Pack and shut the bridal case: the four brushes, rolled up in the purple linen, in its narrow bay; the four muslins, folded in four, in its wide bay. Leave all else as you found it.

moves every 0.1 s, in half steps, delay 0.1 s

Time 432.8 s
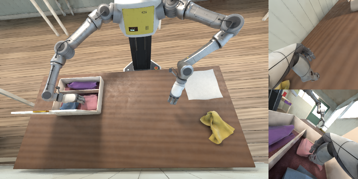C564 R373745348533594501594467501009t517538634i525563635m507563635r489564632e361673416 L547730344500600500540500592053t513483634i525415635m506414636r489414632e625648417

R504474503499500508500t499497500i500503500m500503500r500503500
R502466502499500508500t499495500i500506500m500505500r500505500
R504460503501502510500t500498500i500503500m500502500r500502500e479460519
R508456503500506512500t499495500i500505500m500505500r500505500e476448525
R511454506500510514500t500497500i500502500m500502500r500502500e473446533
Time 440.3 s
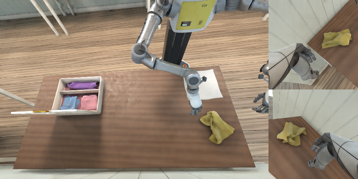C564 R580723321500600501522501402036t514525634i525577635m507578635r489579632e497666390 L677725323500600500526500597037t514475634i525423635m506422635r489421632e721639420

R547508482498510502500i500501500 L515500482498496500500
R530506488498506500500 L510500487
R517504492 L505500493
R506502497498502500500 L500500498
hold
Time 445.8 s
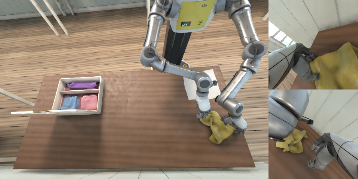C564 R588725318500600500516500401038t514524634i525578635m507578635r489579632e507668388 L643751294500600500426500567053t513484634i525415635m506415635r489414632e661672389

Lt500498500i500502500m500502500r500502500
L500504502t501495500i500505500m500505500r500505500
hold
Lt501495500i500505500m500505500r500506500
Lt501496500i500505500m500505500r500506500
Lt501496500i500505500m500505500r500506500
Lt501496500i500506500m500505500r500506500
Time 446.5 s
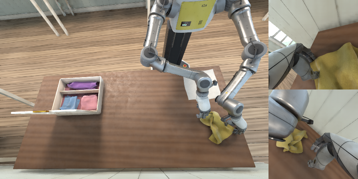C564 R588724318500600500516500401038t514524634i525578635m507578635r489579632e507668388 L643751294500600500426500567042t514479634i525419636m506421635r489421632e661672389

Lt501496500i500506500m500505500r500506500
L499506504t501496500i500506500m500505500r500506500
Lt501496500i500507500m500505500r500506500
Lt501496500i499507499m500505500r500506500
L497504504t501495500i499508499m500505500r500506500
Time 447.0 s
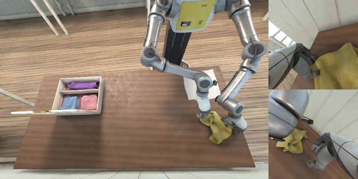C564 R588724318500600500516500401038t514524634i525578635m507578635r489579632e507668388 L643751294500600500426500567030t515473634i526425636m506429635r489431632e661672389

Lt501495500i499507499m500505500r500506500
L499504504t501495500i500505500m500505500r500506499
Lt501495500i500504500m500505500r500506499
Lt501495500i500504500m500505500r500506500
Lt501494500i500505500m500505500
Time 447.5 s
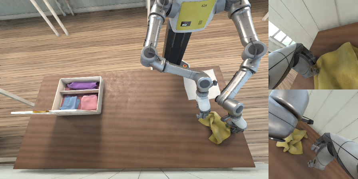C564 R588724318500600500516500401038t514524634i525578635m507578635r489579632e507668388 L643751294499600500426499567015t516468634i525436635m506438635r489441631e661672389

Lt501494500i500504500m500505500r500505500
Lt501494500i500505500m500505500r500505500
Lt501494500i500505500m500505500
Lt501493500i500505500m500505500
Lt501493500i500505500m500505500
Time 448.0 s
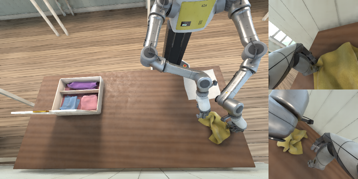C564 R588724318500600500516500401038t514524634i525578635m507578635r489579632e507668388 L643751294499600500426499567003t516462635i525442636m506445636r489448632e661672389

L502504502t501492499i500505499
Lt501494499i500503499m500502499
Lt502485496i499507498m500505498
L502504502t503477492i497510496m500507496
Lt503472489i496514494m499509495
Lt503473489
